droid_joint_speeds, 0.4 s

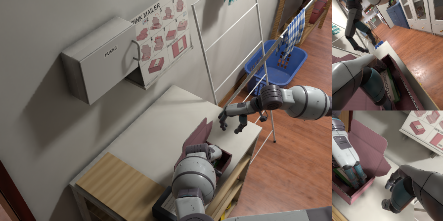R joints 30 41 -31 118 30 -69 32, 618 -174 901, 4 9 -99, 97 22 6, 35, tips 21 30 153, 30 86 154, 6 86 154. L joints 84 39 -103 98 90 -33 -39, 609 23 826, 10 0 -99, -3 100 0, 119, tips 16 17 150, 30 -136 151, 5 -136 154. Torso joints 543. Base. Camera 249 826 2094, 41 -55 -73, -80 -60 0

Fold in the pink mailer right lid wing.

[0.00, 0.00, 0.00, 0.00, 0.00, 0.00, 0.00, 0.70, 0.000, 0.000, 0.000, 0.000, 0.000, 0.000, 0.000, 0.000, 0.000, 0.05, 0.03, 0.03, 0.07, 0.00, -0.06, 0.05, 0.00, 0.000, 0.000, 0.000, 0.000, 0.000, 0.000, 0.000, 0.000, 0.000, 0.000, 0.000, 0.000, 0.000]
